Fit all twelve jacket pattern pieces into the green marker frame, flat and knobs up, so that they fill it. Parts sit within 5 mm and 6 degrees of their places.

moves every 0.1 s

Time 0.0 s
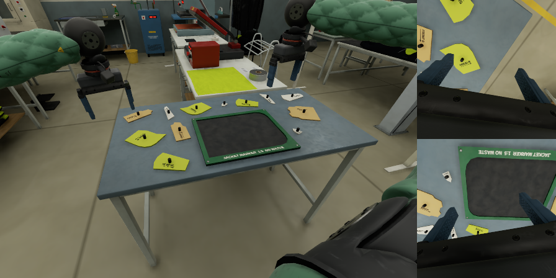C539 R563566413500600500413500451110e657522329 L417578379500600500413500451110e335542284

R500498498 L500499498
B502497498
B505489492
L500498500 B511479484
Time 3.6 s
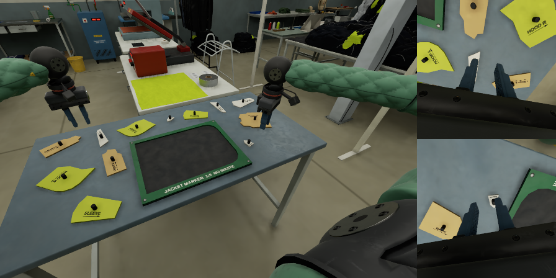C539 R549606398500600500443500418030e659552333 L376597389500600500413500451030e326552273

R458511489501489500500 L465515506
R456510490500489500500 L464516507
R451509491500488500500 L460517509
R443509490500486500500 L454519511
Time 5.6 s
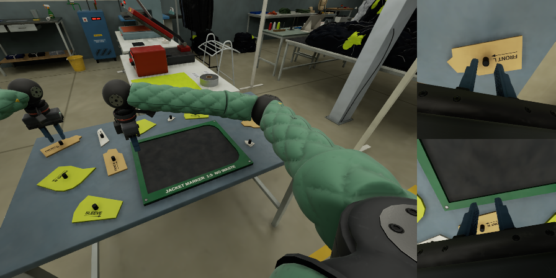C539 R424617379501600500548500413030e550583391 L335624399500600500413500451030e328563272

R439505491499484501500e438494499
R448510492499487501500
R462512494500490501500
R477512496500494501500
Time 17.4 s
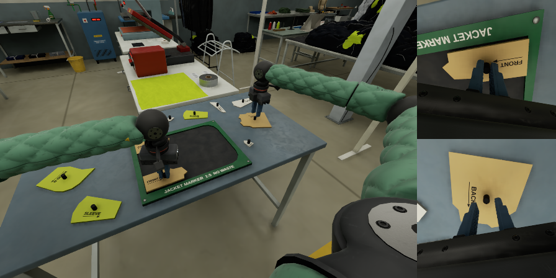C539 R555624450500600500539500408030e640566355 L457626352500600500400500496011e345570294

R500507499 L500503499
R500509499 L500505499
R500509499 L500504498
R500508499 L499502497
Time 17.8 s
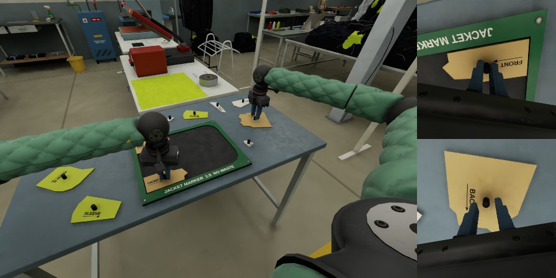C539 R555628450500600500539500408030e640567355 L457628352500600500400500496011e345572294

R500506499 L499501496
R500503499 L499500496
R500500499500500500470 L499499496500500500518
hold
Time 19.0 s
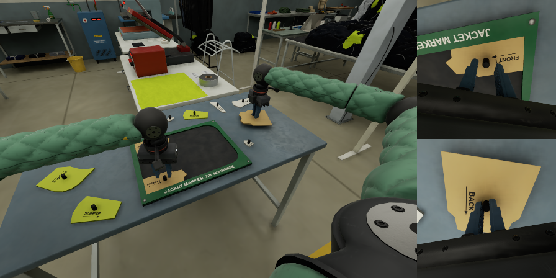C539 R555625450500600500537500407012e640567355 L456623352500600500400500496029e344569294

R485474489500510500500 L486477508
R474477482500517500500 L476482515
R465483475500524500500 L467488522
R454490468500532500500 L456494531500499500500
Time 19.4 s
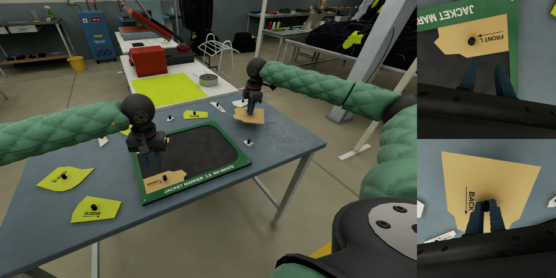C539 R544618443500600500511500401012e638567357 L446617359500600500400500496029e340565291

R447496464500537500500e481508516 L450497535
R443499461500539500500e478510518 L446499537501499500500
R443498461500540501500e476510519 L446499537501499501500
R445497461500539501500 L447499537500498501500
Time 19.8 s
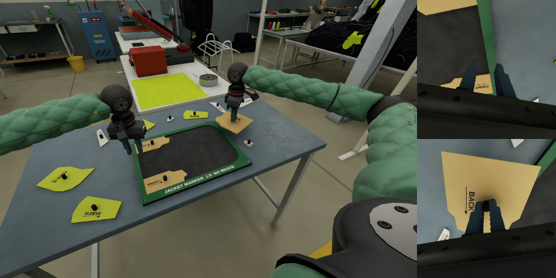C539 R522618427500600501457501410012e632569362 L424617375500600500400500495029e336564285

R444497461499540501500 L447498538
R445498461499540500500 L447498537
R444498461500540500500 L447498536501499500500
R443498461500540501500e459515524 L446498537e505497505
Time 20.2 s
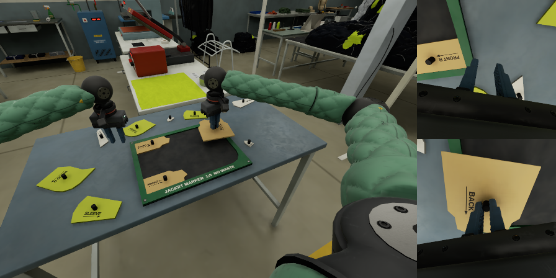C539 R499618412500600501416501446012e620575371 L403617390501600500400501493029e334563283

R444498462500540501500 L447498537
R445497462500540501500 L448498537501499501500
R446498461500539500500 L451499535
R446498461500539500500 L458503530
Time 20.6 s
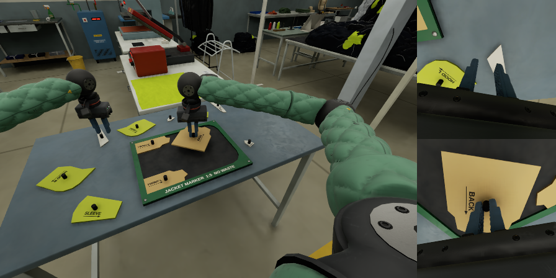C539 R477618396500600500400500500012e603581379 L382617406500600500400500492029e337561286

R444498461500540501500e442516519 L467508524501499500500
R444498462500540501500 L478516515
R447498463500538501500e442513514 L488517508
R454501466499533500500e450501513 L495511502
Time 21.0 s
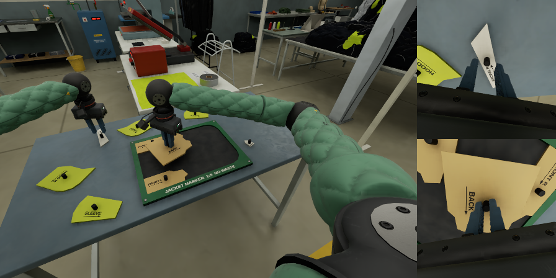C539 R455618381500600501414500552012e581587386 L374623411501600500400501491029e340563288

R465504475500526500500e461498509 L499502500
R477507483500517501500e474503504
R487512489500510501500
R495515496
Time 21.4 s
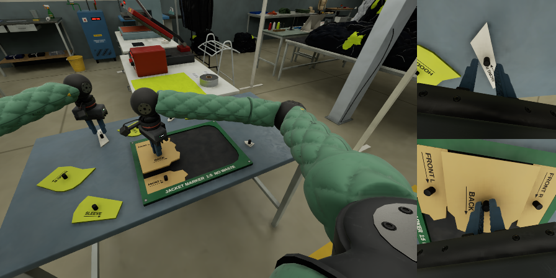C539 R446622375500600500428500569012e570587388 L374624412500600500400500491029e340564289

R498515498
R500508499
hold
hold
hold
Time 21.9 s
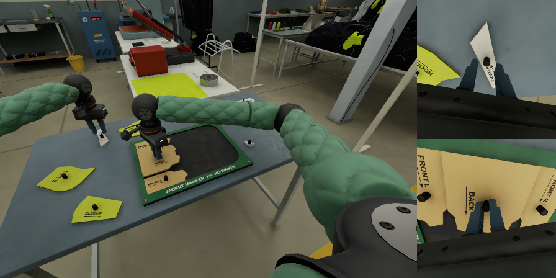C539 R446626375500600500428500569012e570589387 L374624412500600500400500491029e340564289

hold
hold
L501498499
R500498499
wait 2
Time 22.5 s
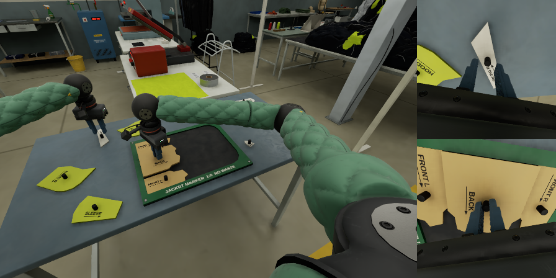C539 R446626376500600500428500569012e570589387 L374624412500600500400500491029e340564289

R501499499 L499502498
R501501499 L499506498
R501502499 L499508498
R500502499 L500506499
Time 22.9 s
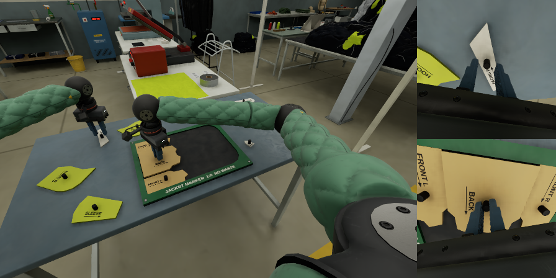C539 R447627376500600500428500569012e571590387 L374626412500600500400500491029e340565289

R500502499 L500506499
R500502498 L500505498
R499501498 L500504498
R498500498 L500503498
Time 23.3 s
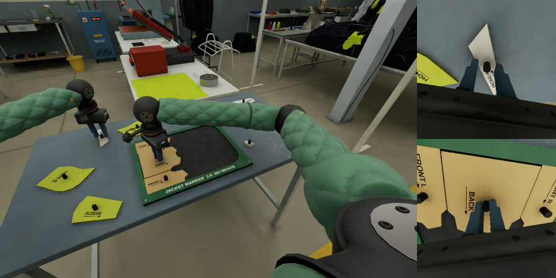C539 R447628375500600500428500569012e571590387 L374629412500600500400500491029e340566289

R498499498 L500502499
R499500498500500499518 L499502499500500500470
hold
hold
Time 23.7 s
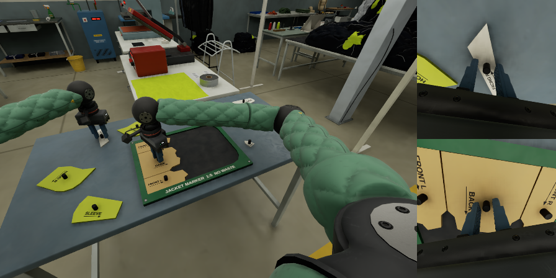C539 R446629375500600500428500569030e570591387 L374630412500600500400500491019e340567289

hold
hold
hold
R499497499 L500497499
R499488499 L500494499
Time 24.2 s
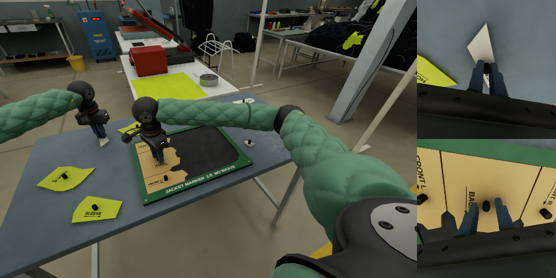C539 R446628375500600500428500569030e570591387 L374630412500600500400500491011e340567289

R500478500 L500490498
R503474504500498500500 L500487498
R507475510500496500500 L500487498
R513480521500492500500e511488501 L504487499500499500500
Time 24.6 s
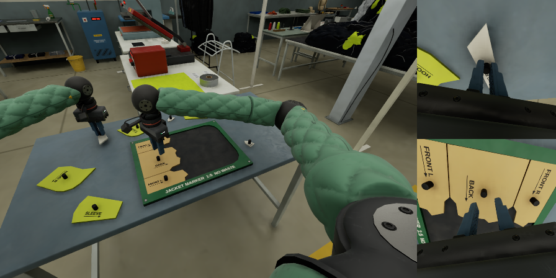C539 R448619379500600500425500566030e571587388 L374626412500600500400500491011e340565289

R519487531500489500500e518489499 L507487499499497500500
R525493543500485500500e525490497 L509486500500496500500
R529496550500483500500e525491496 L509487500500496500500
R531498553501481500500e525493495 L513488500500495500500
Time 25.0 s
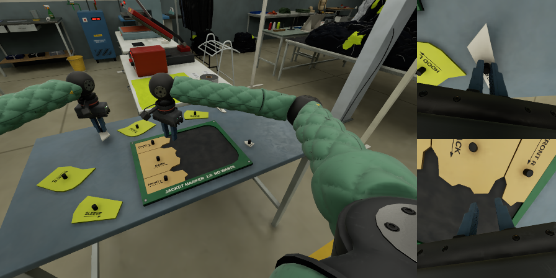C539 R459617397500600500413500549030e581581387 L378621412500600500401500486011e341563290

R531498554501481500500e523493495 L518490500500493500500
R532498554500480500500e518492496 L522491500500491500500
R531498554500480500500 L525492500500490500500
R531498555501480500500 L541494502500484500500
